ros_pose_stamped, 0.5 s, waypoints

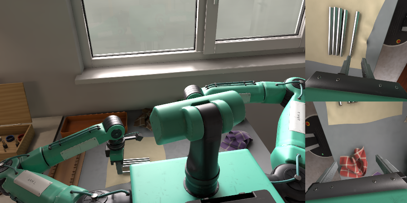R 457 -99 134, -1 0 -100, 100 -7 -1, 110. L 433 207 57, 1 0 -100, -100 8 -1, 30. Base. Camera -327 146 829, 85 -10 -52, -14 -99 -4
right_pose: {position: {x: 0.4572, y: -0.0992, z: 0.1340}, orientation: {x: -0.731, y: -0.683, z: 0.002, w: 0.003}}
right_gripper: {position: 0.1100}
left_pose: {position: {x: 0.4335, y: 0.2071, z: 0.0574}, orientation: {x: -0.678, y: 0.735, z: -0.002, w: 0.002}}
left_gripper: {position: 0.0303}
base: {forward: 0.0000, left: 0.0000, turn_left: 0.000}

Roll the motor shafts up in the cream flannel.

right_pose: {position: {x: 0.4571, y: -0.0990, z: 0.1341}, orientation: {x: -0.731, y: -0.683, z: 0.003, w: 0.002}}
left_pose: {position: {x: 0.4263, y: 0.2325, z: 0.0631}, orientation: {x: -0.678, y: 0.735, z: 0.000, w: 0.003}}
